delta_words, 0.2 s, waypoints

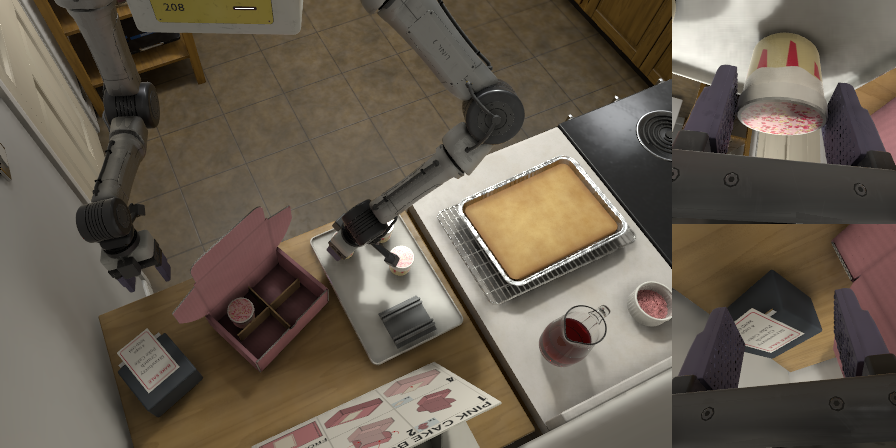R -386 1081 466, 22 95 -23, 96 -17 25, 66. L 17 1191 596, -23 95 21, -69 0 -73, 61. Base. Camera 1242, 0 88 48, 100 0 0

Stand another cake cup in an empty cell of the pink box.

R tipaway 0 L right 0 close 7 B500500500
